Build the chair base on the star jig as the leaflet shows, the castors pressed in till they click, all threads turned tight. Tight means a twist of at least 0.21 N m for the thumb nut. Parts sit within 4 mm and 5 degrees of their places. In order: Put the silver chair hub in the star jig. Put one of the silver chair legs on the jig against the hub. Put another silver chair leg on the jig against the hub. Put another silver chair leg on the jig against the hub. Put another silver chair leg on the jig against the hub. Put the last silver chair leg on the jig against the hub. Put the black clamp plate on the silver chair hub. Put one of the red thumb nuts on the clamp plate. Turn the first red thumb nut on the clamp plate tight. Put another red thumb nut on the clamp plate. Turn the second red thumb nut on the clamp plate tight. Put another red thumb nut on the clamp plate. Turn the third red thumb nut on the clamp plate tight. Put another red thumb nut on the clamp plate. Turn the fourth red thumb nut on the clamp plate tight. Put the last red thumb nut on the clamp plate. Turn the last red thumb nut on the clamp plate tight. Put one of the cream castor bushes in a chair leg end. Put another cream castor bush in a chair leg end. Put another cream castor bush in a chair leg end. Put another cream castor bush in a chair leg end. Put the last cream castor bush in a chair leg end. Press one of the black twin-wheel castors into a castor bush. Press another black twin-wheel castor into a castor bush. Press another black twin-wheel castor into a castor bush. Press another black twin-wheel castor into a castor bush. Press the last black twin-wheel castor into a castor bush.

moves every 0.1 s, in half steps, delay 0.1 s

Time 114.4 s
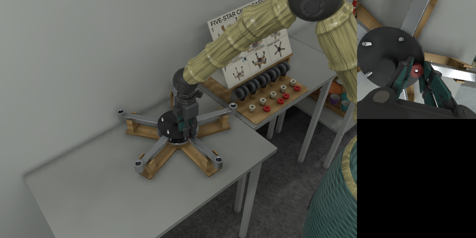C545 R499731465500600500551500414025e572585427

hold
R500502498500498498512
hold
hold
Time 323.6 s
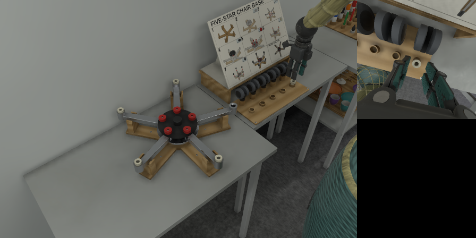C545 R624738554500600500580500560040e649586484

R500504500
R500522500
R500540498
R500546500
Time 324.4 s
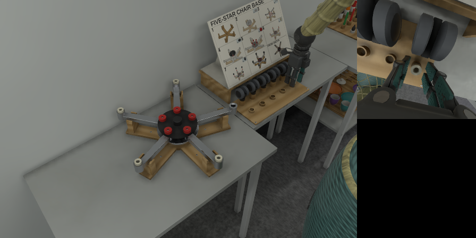C545 R625748554501600500580500560040e646591490

R498498500500500500473
hold
R500500498
hold
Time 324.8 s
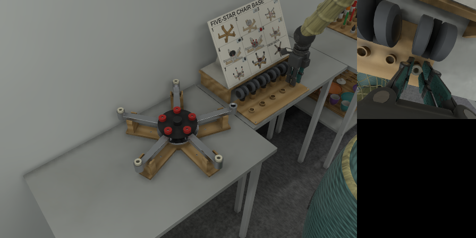C545 R624748554501600500580500560021e646591490

hold
hold
R500478500
R500452500500500500490
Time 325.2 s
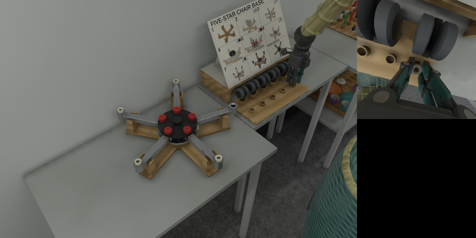C545 R624747554500600500580500560021e647590489

R498424498
R495408495
R480402485
R461406471e476452427
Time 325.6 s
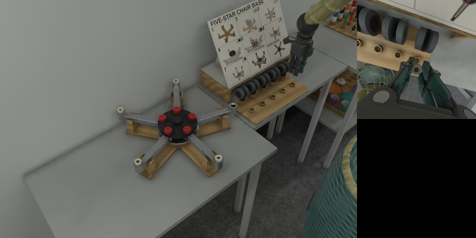C545 R624731554500600500580500560021e649583480

R435430454e442458431
R415460440e434470442
R403484434e437480454
R403496434e442488463
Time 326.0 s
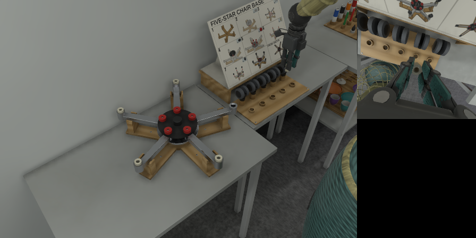C545 R605718541501600500580499560021e636573463

R405502432e446490465
R404500430e446492465
R402500430e446494463
R401500432e446498463
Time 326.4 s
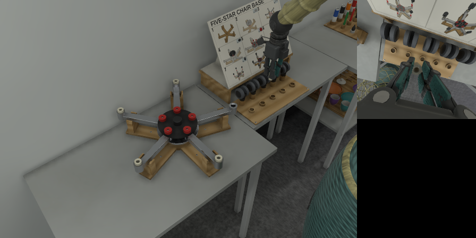C545 R587718528501600500580499560021e626572456

R403502432e448500464
R404500430e446500463
R402500430e446502461
R401500432e448504462
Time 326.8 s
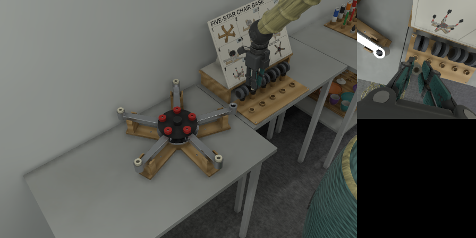C545 R566718513501600500580499560021e613571447

R413502439e454506466
R427504449e461506473
R450512466e471508491
R472520481e481510506
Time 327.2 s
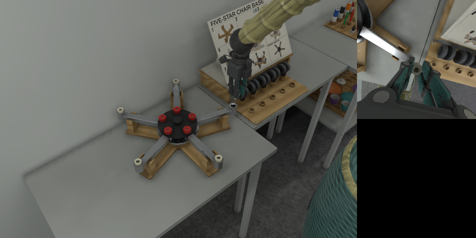C545 R548719501501600500580499560021e601572438

R489516493e493506509
Re499502506
hold
hold
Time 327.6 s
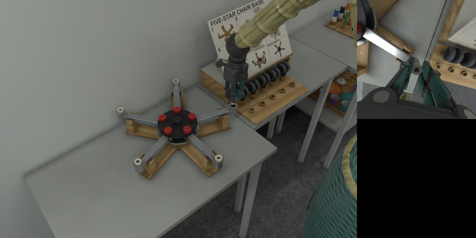C545 R546721500500600500580500560021e599574439

R501504492502500498500
R504506484504500498500
R502508486504500498500
R501512494
